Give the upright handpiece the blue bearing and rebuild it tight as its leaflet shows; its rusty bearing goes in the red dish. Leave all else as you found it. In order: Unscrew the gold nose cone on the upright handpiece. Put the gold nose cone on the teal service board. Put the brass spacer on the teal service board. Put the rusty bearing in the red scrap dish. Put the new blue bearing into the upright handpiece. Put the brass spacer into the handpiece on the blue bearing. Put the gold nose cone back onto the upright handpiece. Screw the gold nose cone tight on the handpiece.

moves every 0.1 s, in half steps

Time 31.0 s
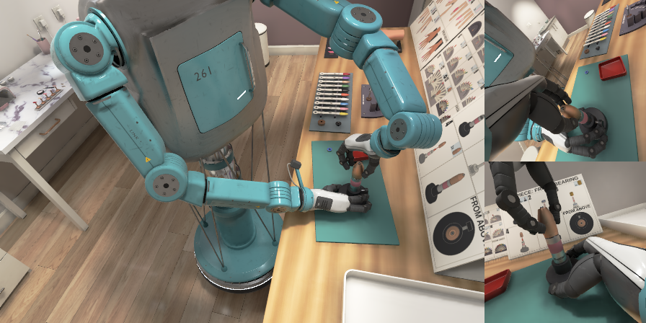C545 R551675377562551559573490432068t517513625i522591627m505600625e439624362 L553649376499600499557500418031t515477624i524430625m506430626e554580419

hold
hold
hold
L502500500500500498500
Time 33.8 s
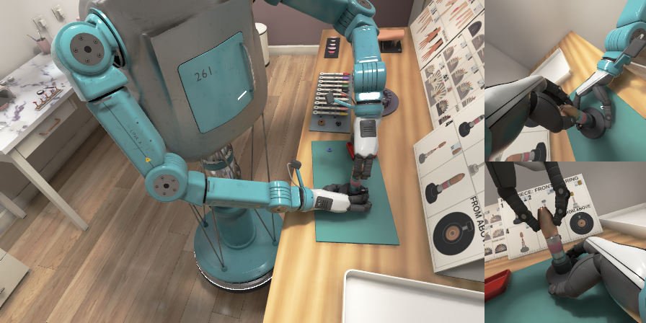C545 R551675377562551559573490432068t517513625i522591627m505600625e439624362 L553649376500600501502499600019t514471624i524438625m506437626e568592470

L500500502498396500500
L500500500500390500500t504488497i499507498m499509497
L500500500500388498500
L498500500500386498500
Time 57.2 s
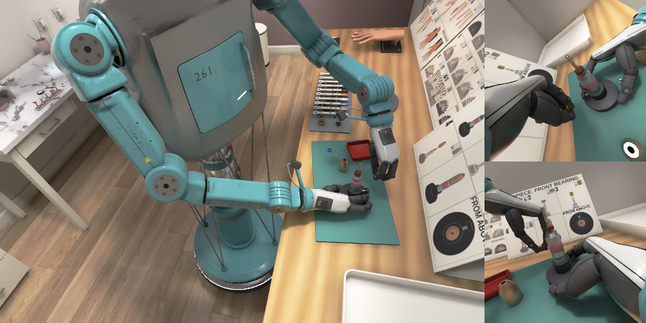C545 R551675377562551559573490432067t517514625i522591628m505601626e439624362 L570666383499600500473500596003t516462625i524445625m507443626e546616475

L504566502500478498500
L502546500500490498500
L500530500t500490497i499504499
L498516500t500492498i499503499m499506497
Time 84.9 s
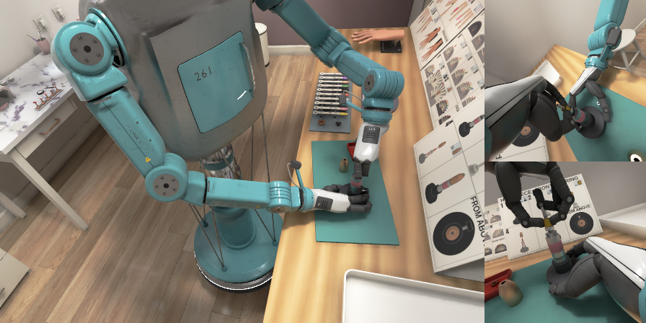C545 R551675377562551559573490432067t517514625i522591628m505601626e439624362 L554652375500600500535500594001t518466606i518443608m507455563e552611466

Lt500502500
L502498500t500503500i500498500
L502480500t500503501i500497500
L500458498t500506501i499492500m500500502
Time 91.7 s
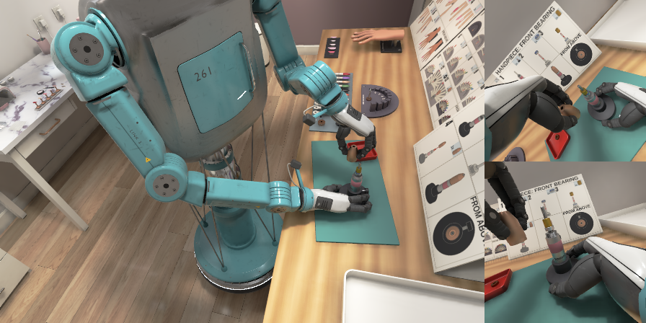C545 R551675377562551559573490432067t517514625i522591628m505601626e439624362 L554644387500600499405500532019t516472624i524437625m507438625e522628465

L504406438502460500500e518474367
L500430442500466500500e493474384
L499460452500474500500e471480414
L500506472e474494464
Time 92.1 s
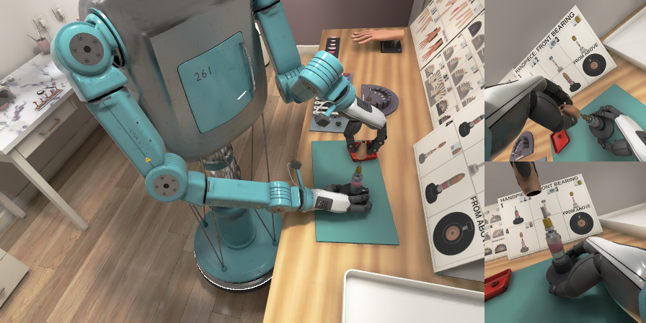C545 R551675377562551559573490432067t517514625i522591628m505601626e439624362 L554632376499600500400499510019t516471624i524437625m506438626e521623441

L501540490e486506507
L502550502
L500544502t500491498m500506498
L500536500t500493498i499503499m500505498
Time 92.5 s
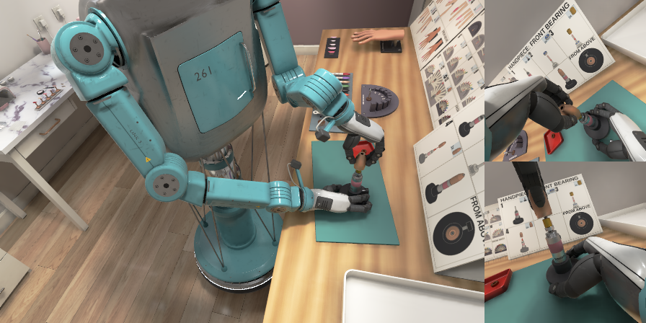C545 R551675377562551559573490432067t517514625i522591628m505601626e439624362 L554641376500600500400500510019t516472624i524437625m506438626e519624443

L500528500
L500516500
L500506500t500492498
hold
hold
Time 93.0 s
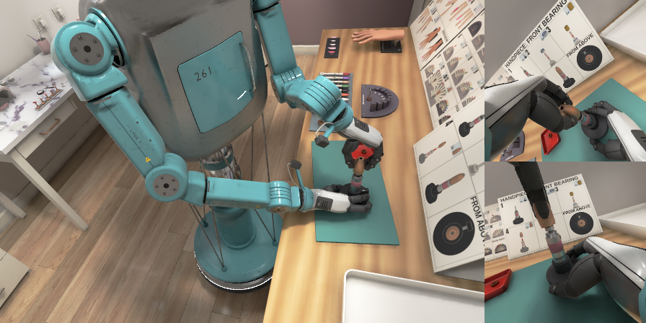C545 R551675377562551559573490432067t517514625i522591628m505601626e439624362 L554644376500600500400500510020t516472624i524437625m506438625e518625445

L500506500
L500510500
L500514500
L500514500
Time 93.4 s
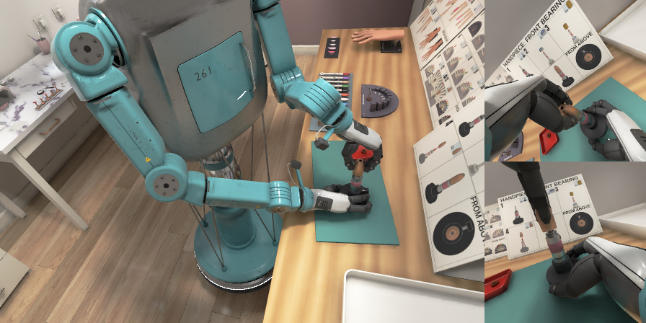C545 R551675377562551559573490432067t517514625i522591628m505601626e439624362 L554647376500600500400500510020t516472624i524437625m506438625e517625445

L500514500
L500512500
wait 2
Lt499491498i499504499
Lt499490498
L498502500500502500500t500488497i499505498m500506497
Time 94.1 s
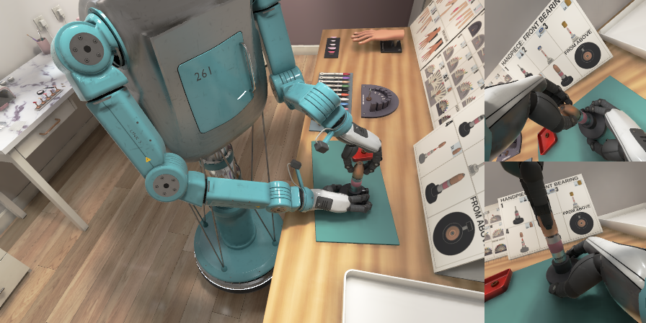C545 R551675377562551559573490432067t517514625i522591628m505601626e439624362 L554648376500600500400500510019t515472624i523437625m506438625e517626446

L500502500500516500500
L500502500500536500500
L500500500500570500500e566496562
L500500500500598500500e595486584
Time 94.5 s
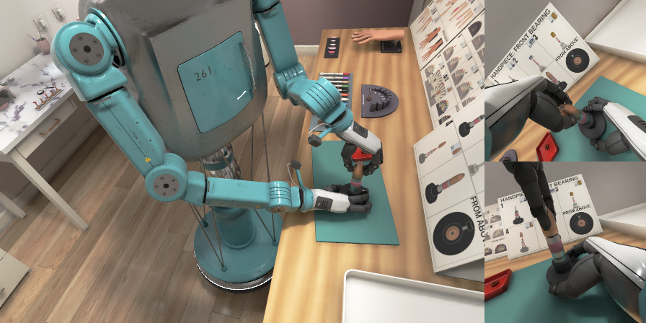C545 R551675377562551559573490432067t517514625i522591628m505601626e439624362 L554648376500600500407500537019t516471624i523437625m506438625e523626453

L500502500500608500500
L500500500500612502500
L500500500500612502500
L500502500500612502500
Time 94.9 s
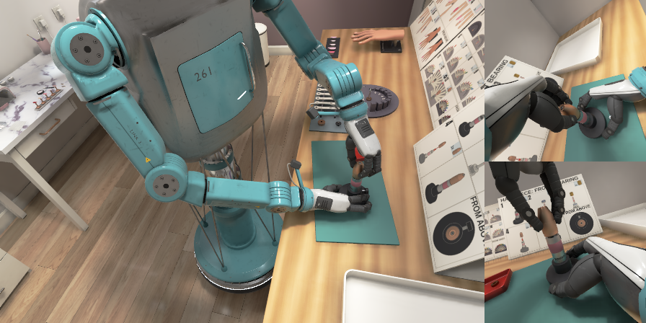C545 R551675377562551559573490432067t517514625i522591628m505601626e439624362 L554649376501600501464500593019t516471624i523436625m506438625e542619468

L500502500500612502500
L500502500500612502500
L500502500500612502500
L500500500500612502500
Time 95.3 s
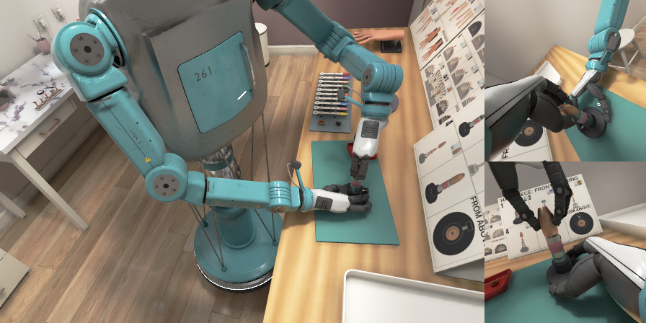C545 R551675377562551559573490432067t517514625i522591628m505601626e439624362 L554649376501600501545499589019t515471624i523436625m506438625e557607465

L500500500500610502500
L500500500500612502500
L500500500500612502500
L500502500500612500500
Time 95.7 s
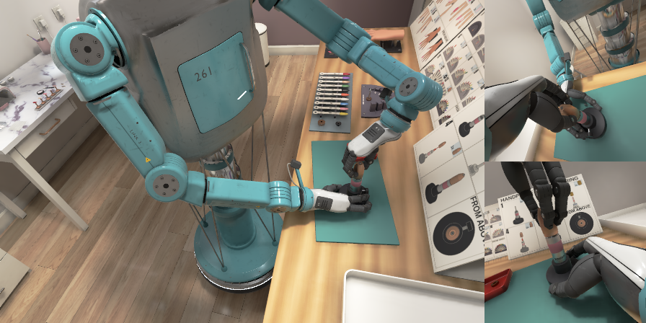C545 R551675377562551559573490432067t517514625i522591628m505601626e439624362 L554649376500600500596500527019t515471624i523437625m506438625e560599446

L500500500500612498500
L500500500500612498500
L500500500502612498500e474440409
L500500500502608498500e479434423
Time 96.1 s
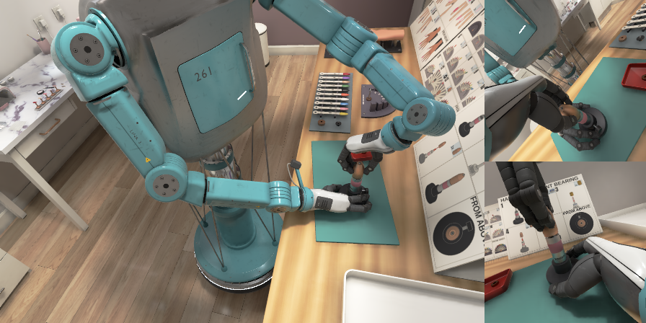C545 R551675377562551559573490432067t517514625i522591628m505601626e439624362 L554649376500600500585500447019t516472624i523437624m506438625e555588425

L502500500500582498500
L502500500500554500500t499488497i500504499e488478475
L502500500500526500500
L500500498500508500500
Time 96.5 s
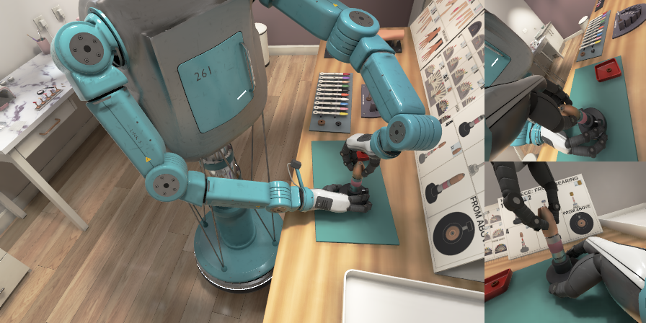C545 R551675377562551559573490432067t517514625i522591628m505601626e439624362 L554648376500600500554500416019t515472624i524437625m506438625e552582418

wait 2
Lt499491498m500504499
Lt500497500i500501500m500502500
Lt500501500i500499500m500499500
L500502500500496500500t500501500i500499500
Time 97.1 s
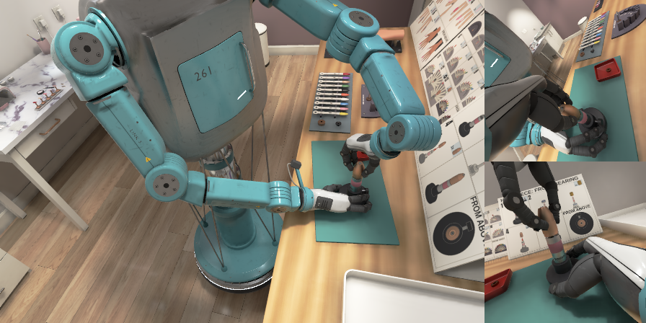C545 R551675377562551559573490432067t517514625i522591628m505601626e439624362 L554648376500600500554500416021t515473625i524436625m506437625e552582418

L502502500500482500500t500502500i500498500m500498500
L502500500500464500500t500502500i500497500m500498500
L500500500500432500500t500503500i500497500m500496500
L500502500500404500500
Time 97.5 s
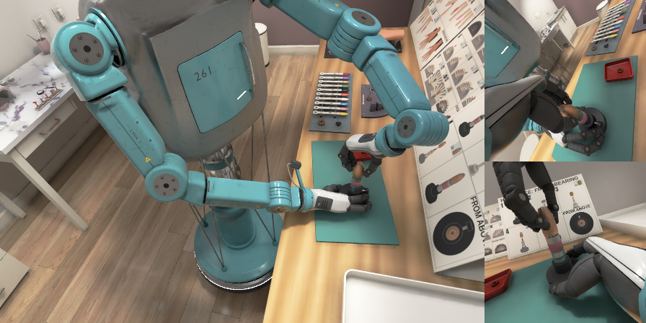C545 R551675377562551559573490432067t517514625i522591628m505601626e439624362 L554648375500600500576500435026t515475624i524433625m506435625e555583422

L502502502500392500500t500501500m500496500
L502500502500388500500i500498500e548524599
L500500500500388500500
L500500500498388502500m500499500
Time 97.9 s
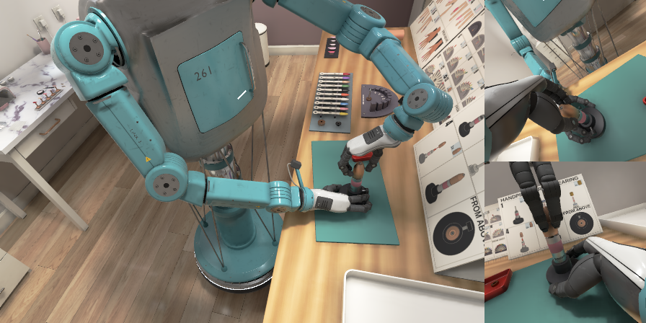C545 R551675377562551559573490432067t517514625i522591628m505601626e439624362 L554649376501600501599499510030t515476624i524431625m506431625e564589441

L500500500498388502500
L500500502498388500500e519508605
L498500500498392500500e508510592
L496500500496398502500e485536575
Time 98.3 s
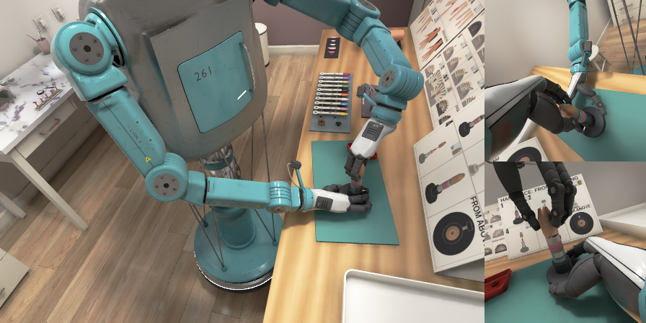C545 R551675377562551559573490432067t517514625i522591628m505601626e439624362 L554649376501600501560498580030t515476624i524431625m506430625e568592463

L498500500498400500500i500499501e466554558
L500500500498398500500
L500498498498396500500
L500500498498392498500
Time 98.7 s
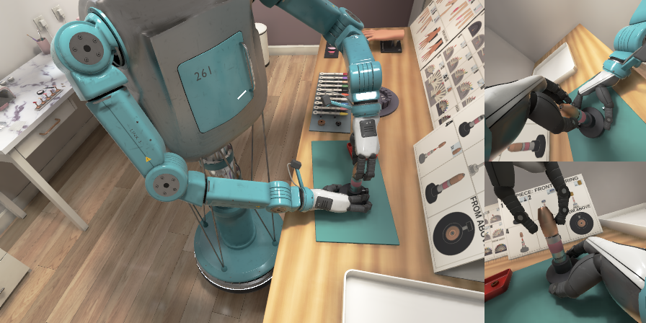C545 R551675377562551559573490432067t517514625i522591628m505601626e439624362 L554649376499600501489499599031t515476624i524430626m506430625e560603471

L502500498500388498500
L500500498500386498500
L500500498500386498500
L500500500500388498500
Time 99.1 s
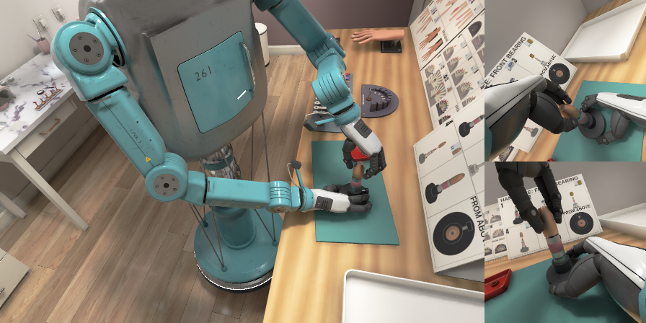C545 R551675377562551559573490432067t517514625i522591628m505601626e439624362 L554649376499600499419500559031t515476624i524430626m506430625e547615461

L498500500502406498500
L498500500502434498500
L498500500502464498500
L498500500502486500500
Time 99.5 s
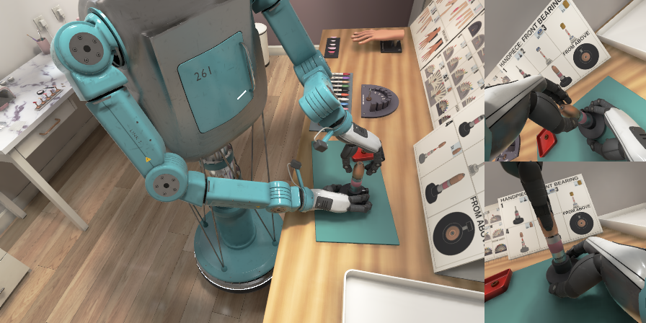C545 R551675377562551559573490432067t517514625i522591628m505601626e439624362 L554649376500600499401500511031t515476624i524430626m506430625e536620449

hold
hold
Lt500499500i500502500
Lt500495500i500507500m500505500
L502500500
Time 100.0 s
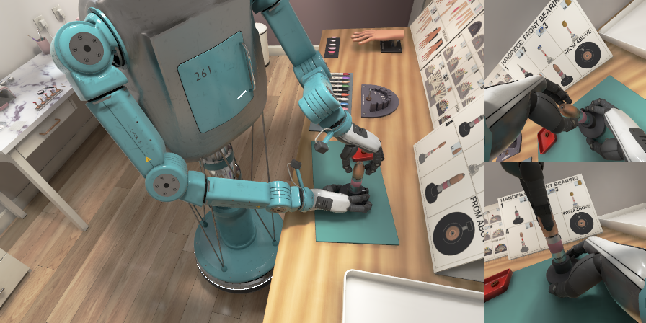C545 R551675377562551559573490432067t517514625i522591628m505601626e439624362 L554649376500600500400500509028t515475624i524432626m506431625e536619449

Lt500495500i500507500m500505500
L502500500500502500500t500496500i500507499m500505500
Lt500501500i500502499m500505500
Lm500502500
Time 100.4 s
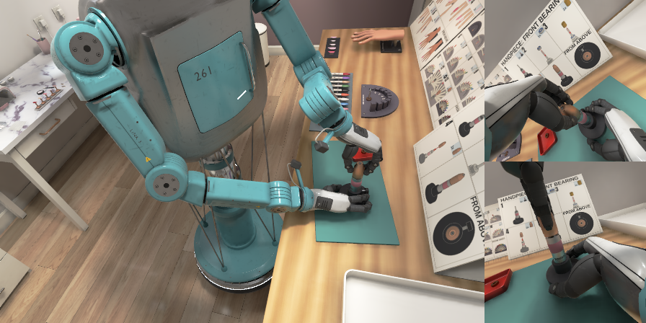C545 R551675377562551559573490432067t517514625i522591628m505601626e439624362 L554648376500600500401500510021t515473625i525437626m506437626e536619449

Lt500493498i499505499m500501499
L498502500500504500500t501487497i499507499m500503498
L498500500500516500500e517496513
L500500500500534500500
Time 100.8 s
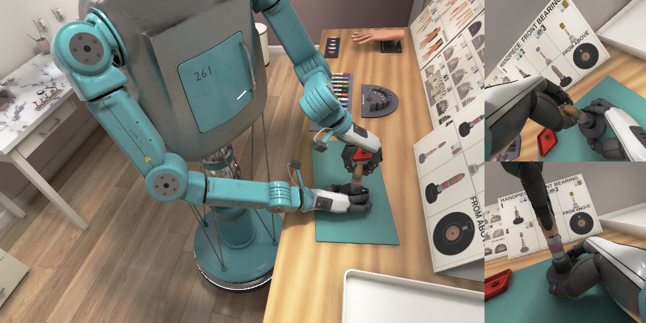C545 R551675377562551559573490432067t517514625i522591628m505601626e439624362 L554648376500600500401500515019t515471624i525437626m506437625e538619450

L502502500500568500500t500491498i498508498
L500502500500596500500
L500502500500608500500t501490497m500504498
L500502500500612500500t501488497i499508497m500505498e573444572
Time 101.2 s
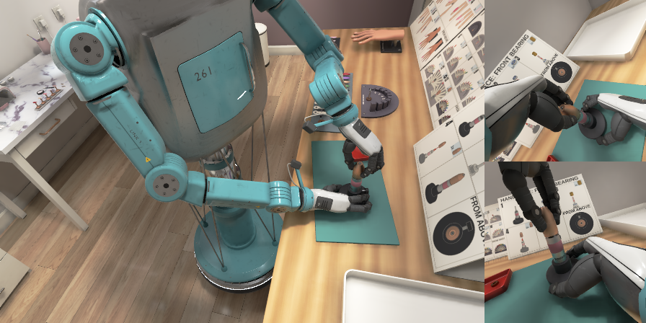C545 R551675377562551559573490432067t517514625i522591628m505601626e439624362 L554649376501600500429500571019t515471624i524438626m506437625e549614464

L500502502500612502500t501487496i499509497
L500502502502612502500t501486496m500505498
L498502502500610502500
L498502502500608502500m500506498e555426483
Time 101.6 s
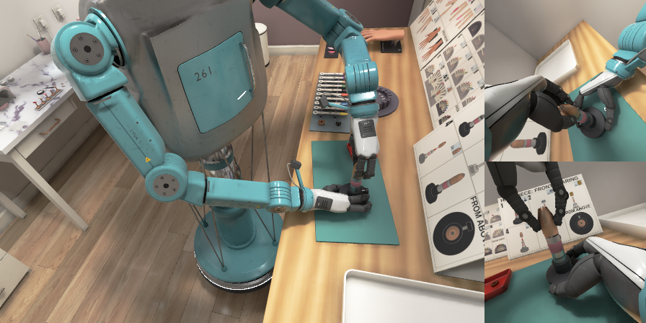C545 R551675377562551559573490432067t517514625i522591628m505601626e439624362 L554649376501600501504499600018t515471624i525438626m506437625e562601471

L502502502500602502500e546432461
L504500502500598502500
L502500500500602502500
L500502500502608502500
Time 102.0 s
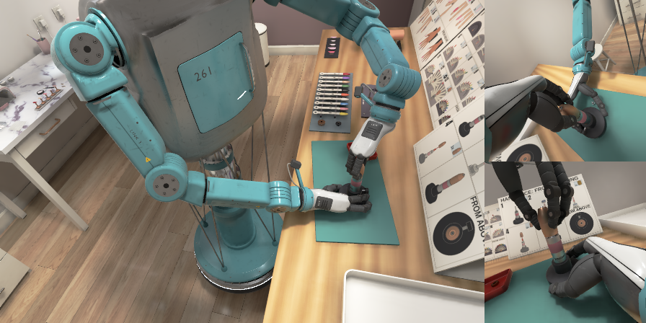C545 R551675377562551559573490432067t517514625i522591628m505601626e439624362 L554649376501600500572500570018t515471624i525438626m507436625e568591460

L500500500502610500500
L500500500500612500500
L500502500500612500500t503487497
L500502500500612498500
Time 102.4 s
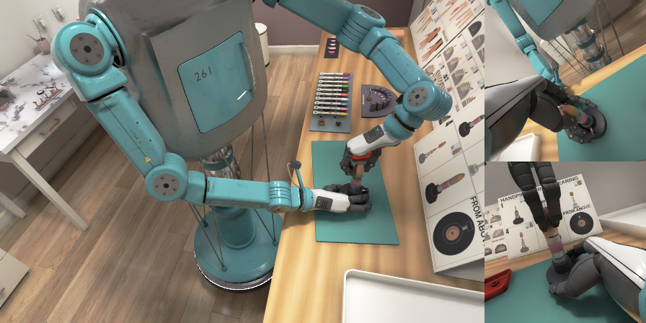C545 R551675377562551559573490432067t517514625i522591628m505601626e439624362 L554649376499600499600501495018t515471624i525438626m507437625e563588438

L500500500502612498500
L500500500502612498500e452470413
L502500500502594498500
L502500500500566498500
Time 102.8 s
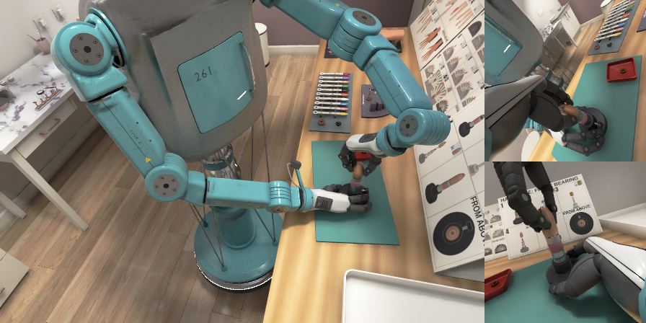C545 R551675377562551559573490432067t517514625i522591628m505601626e439624362 L554649376499600500567501426018t516472625i525438626m507438625e554583420

L502502500500538498500
hold
hold
hold
hold
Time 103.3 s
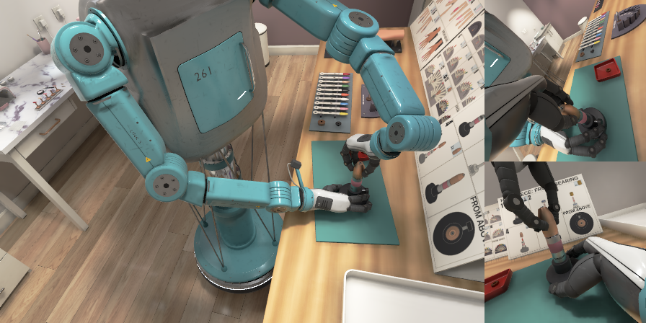C545 R551675377562551559573490432067t517514625i522591628m505601626e439624362 L554649376500600500554500416018t516472625i525438626m507438625e552582418

hold
hold
L502502500
Lt500486496m500504498
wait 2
Lt501490498i498506498m500503499
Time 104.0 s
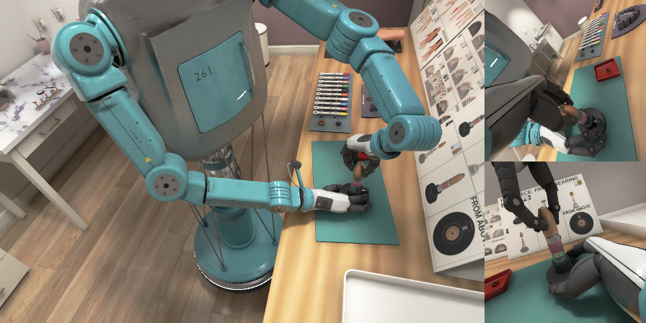C545 R551675377562551559573490432067t517514625i522591628m505601626e439624362 L554649376500600500554500416018t515471624i525438626m507437625e552582418

Lt501497500i499502500m500501500
Lt501501500i500499500m500499500
L500502500500496500500t500501500m500499500
L502502500500484500500t500502500i500498500m500498500
L502502500500464500500t500502500i500498500m500498500
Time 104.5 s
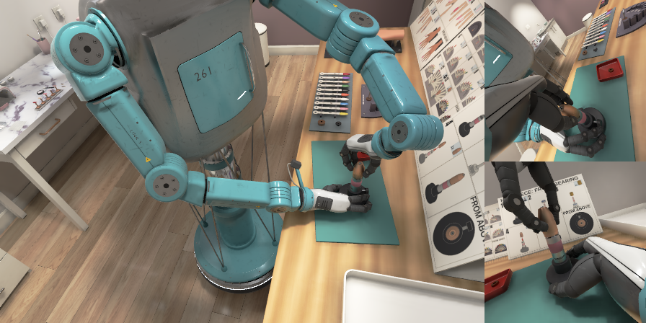C545 R551675377562551559573490432067t517514625i522591628m505601626e439624362 L554649376500600500561500421023t516474625i525436626m507435625e553583418

L500500500500432500500t500505500i500493500m500494500
L500500500500404500500t500503500m500494500e542516562
L500500502498392500500i499496499m500496500
L500500500498388502500m500499500
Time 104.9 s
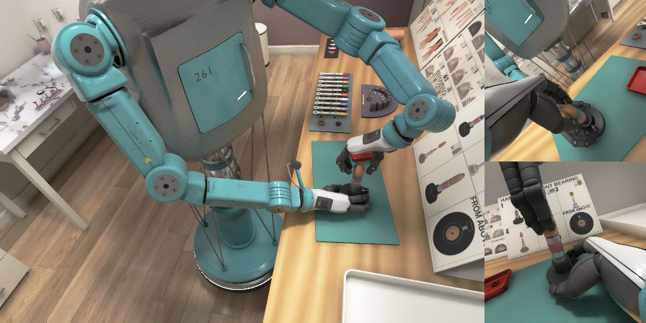C545 R551675377562551559573490432067t517514625i522591628m505601626e439624362 L554649376501600500598499479032t515477625i524430626m507429625e560586430

L500500500498388502500m500501500e539524608
L500500500500388502500
L500500500498388502500
L500500500498388500500
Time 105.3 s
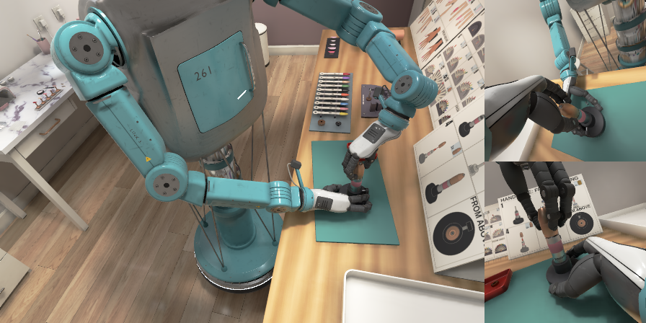C545 R551675377562551559573490432067t517514625i522591628m505601626e439624362 L554649376501600501581499559032t515477625i524430625m507430625e567591453

L498498500498392500500
L496498500498398502500e493524575
L496500500496398502500e466558558
L498500498498396500500e440584540
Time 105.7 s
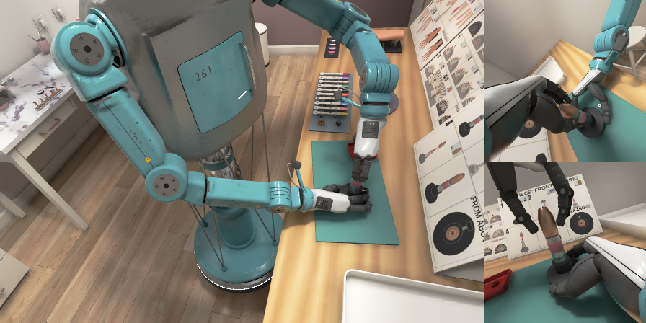C545 R551675377562551559573490432067t517514625i522591628m505601626e439624362 L554649376500600501517499599032t515477625i524430625m507430625e565597469

L500500498498392498500
L500500498498388498500e433572492
L502498498500388498500
L500500500500388498500
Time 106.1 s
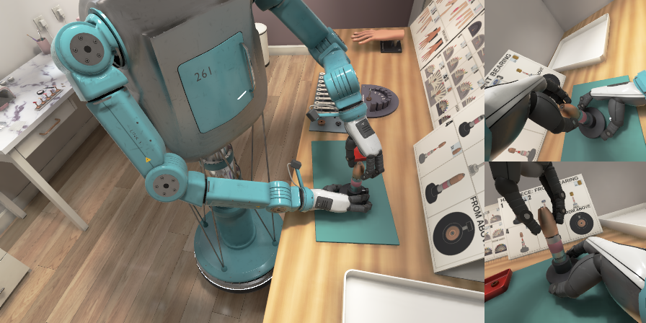C545 R551675377562551559573490432067t517514625i522591628m505601626e439624362 L554649376499600500439500580032t515477625i524430625m507430625e551613468

L500500500500388498500
L498500498500388498500
L498500498502408498500e443518421
L496500500502438500500e472500442
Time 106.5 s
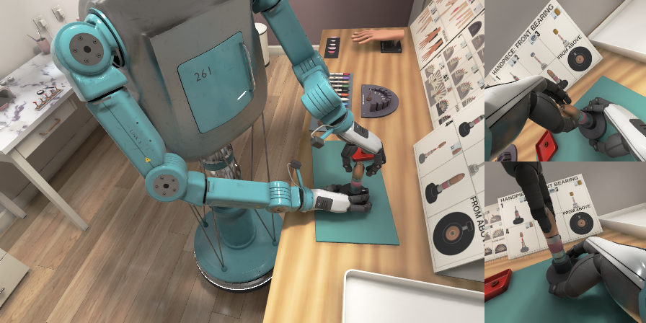C545 R551675377562551559573490432067t517514625i522591628m505601626e439624362 L554649376500600499402500519032t515477625i524430625m507430625e536621453

L498500500502466500500
hold
hold
hold
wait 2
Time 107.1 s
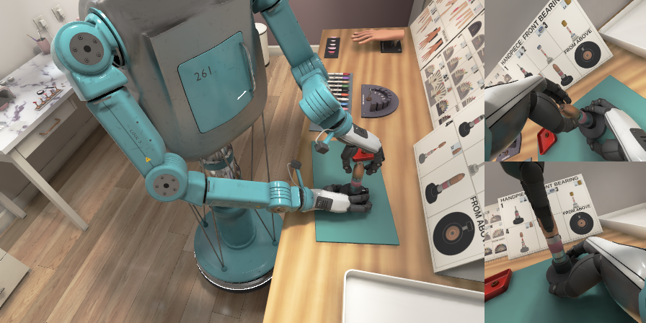C545 R551675377562551559573490432067t517514625i522591628m505601626e439624362 L554649376500600500400500510032t515477625i524430625m507430625e534621449

L500498498
hold
L500500500
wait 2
L500500500t500497499m500501500
Lt500494499i500504500m500505500
